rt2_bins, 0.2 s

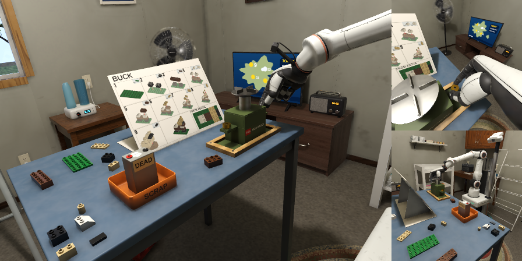R 611 -99 99, 41 31 -86, 62 -78 1, 9, tips 22 45 176, 22 87 179, 9 64 89, -14 61 80, -31 59 72. Base. Camera 70 690 398, 71 -60 -37, -67 -74 -9

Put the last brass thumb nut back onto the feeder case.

0 128 128 130 127 127 135 255 125 117 131 126 141 132 128 128 128 128 128 128 128 128 128 128 128 128
